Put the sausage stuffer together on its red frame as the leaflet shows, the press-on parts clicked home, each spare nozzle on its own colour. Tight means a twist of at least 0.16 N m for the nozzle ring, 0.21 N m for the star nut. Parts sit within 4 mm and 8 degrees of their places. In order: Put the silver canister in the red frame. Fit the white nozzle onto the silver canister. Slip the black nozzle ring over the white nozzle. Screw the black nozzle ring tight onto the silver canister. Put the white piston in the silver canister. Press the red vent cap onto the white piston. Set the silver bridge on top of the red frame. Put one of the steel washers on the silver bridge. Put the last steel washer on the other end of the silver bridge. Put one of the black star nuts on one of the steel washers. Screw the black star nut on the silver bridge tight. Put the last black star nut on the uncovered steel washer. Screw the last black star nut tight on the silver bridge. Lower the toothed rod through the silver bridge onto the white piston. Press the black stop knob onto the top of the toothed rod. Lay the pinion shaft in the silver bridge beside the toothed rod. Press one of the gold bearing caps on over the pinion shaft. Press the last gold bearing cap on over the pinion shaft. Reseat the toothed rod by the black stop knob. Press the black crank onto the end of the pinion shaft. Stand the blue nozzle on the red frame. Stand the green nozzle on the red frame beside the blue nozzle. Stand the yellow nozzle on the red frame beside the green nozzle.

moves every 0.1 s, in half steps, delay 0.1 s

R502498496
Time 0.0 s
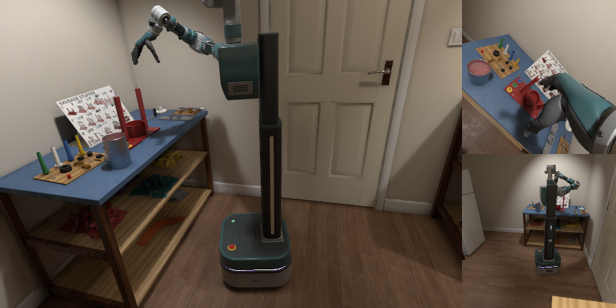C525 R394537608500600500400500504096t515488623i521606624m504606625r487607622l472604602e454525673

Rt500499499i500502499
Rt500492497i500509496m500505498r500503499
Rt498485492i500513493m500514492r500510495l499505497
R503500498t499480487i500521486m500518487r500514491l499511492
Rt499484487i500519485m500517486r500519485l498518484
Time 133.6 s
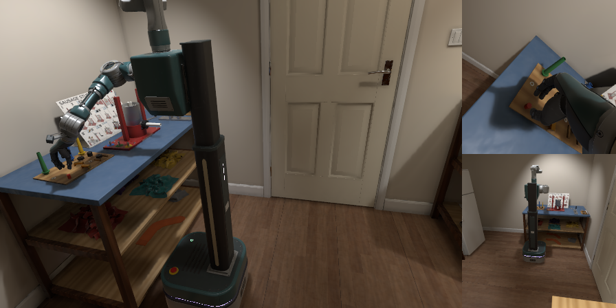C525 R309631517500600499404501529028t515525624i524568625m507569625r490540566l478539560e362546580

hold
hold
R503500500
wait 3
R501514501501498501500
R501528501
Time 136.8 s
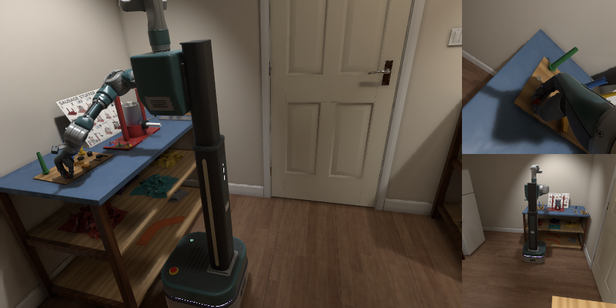C525 R308642518500600499404500528005t514535624i525555626m506555625r490540561l479539555e363557580

R503496500t503516495m500493497r500500497l500500498
R503478503i497490496l500500498
R500458508t503517494r500501498l500501498
R500450531i497489496
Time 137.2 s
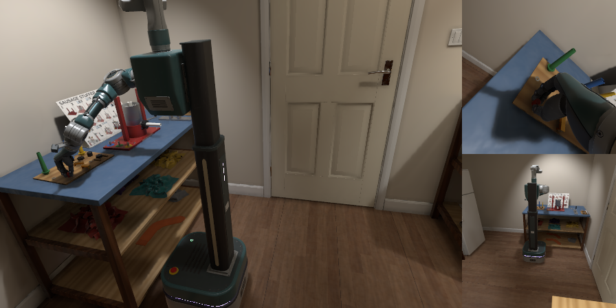C525 R309639518500600499404500528005t514535624i524555626m506555625r491540558l479539553e363556581

R502452555m500493496e509458554
R501452579r499501499l500501499e518454571
R501452591e526458579
R502452598t503514495i497490496m499494497r499501499l500501499e533462580
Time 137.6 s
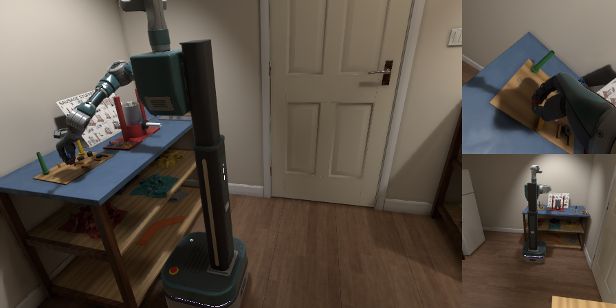C525 R308629531499600499404500528005t514535624i524555626m507555625r490541557l479541552e365548592

R504454596e539458580
R504454596e543460573
R505454595i498490496r500502499e549466573
R505448595e553464569
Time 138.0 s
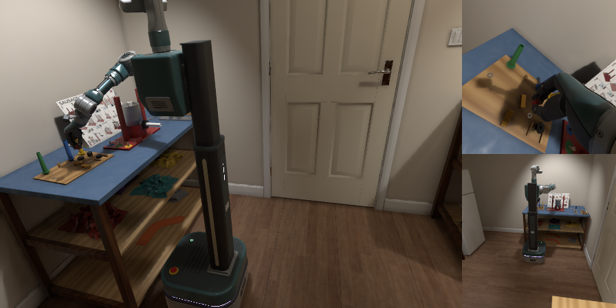C525 R309619552499600499404499528005t514535624i524555626m506555625r490542556l478542551e374539609

R506452593e556464563
R509452593e557466556
R508446595t504516495i497490496
R511448592
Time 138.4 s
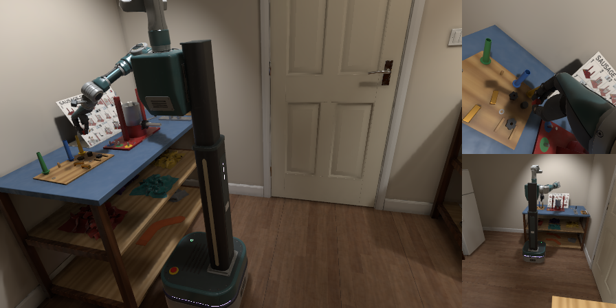C525 R310609573499600499404499528005t514535624i524555626m506555625r490543556l478542551e386531623

R511448592
R514448592t504517494i498488495
R516446592e567476538
R519448592
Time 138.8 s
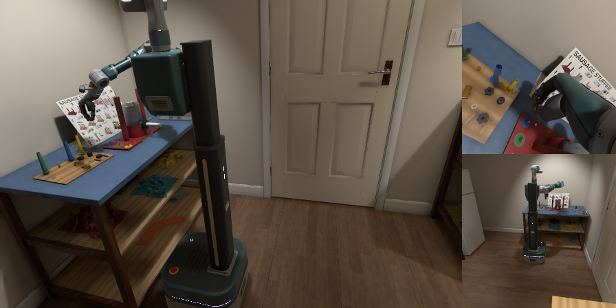C525 R312598593499600499404499528005t515535624i524555626m506555625r490543556l478542551e400527633

R521448590t504518494m500493497
R526452590m500493496
R529454590t504518493i496488495
R535458590501500499500t504519493m499492496e564498521
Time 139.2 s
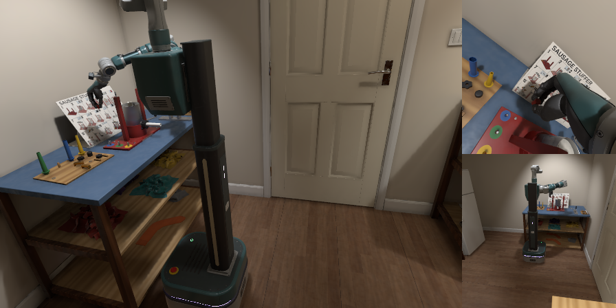C525 R317587613498600499404499528004t515535624i525555626m506555625r490543556l478542551e414524640

R539464592e568500519
R549474590i496487495e569508518
R557486587t504520492
R566502581i497486494
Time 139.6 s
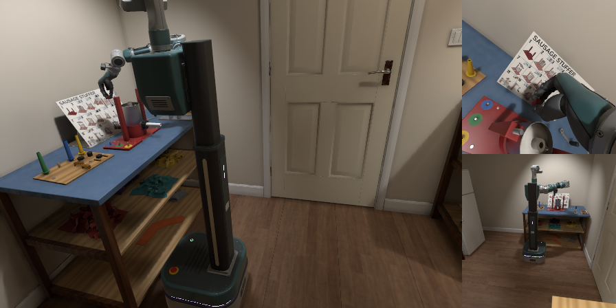C525 R325581633499600500404499527004t515536624i524555626m505554625r490543556l478542551e429524644

R571516573
R575530557
R571536545
R558532529
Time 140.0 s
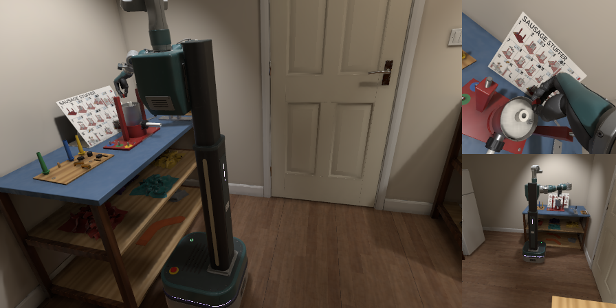C525 R340585648498600500404498528004t515536624i525555626m505554625r490543556l478542551e446531647

R544524518
R524512507
R510504499
hold
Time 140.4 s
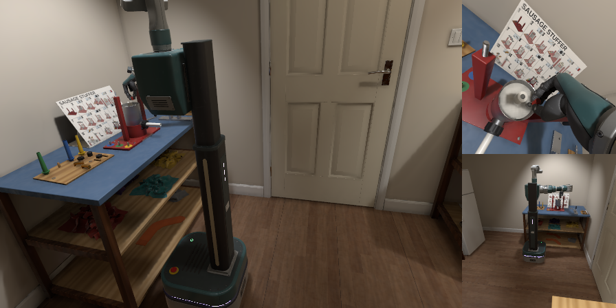C525 R348589652498600500404498528004t515536624i525555626m505554625r490543556l478542551e455536647

hold
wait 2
R500496497
hold
R501496496
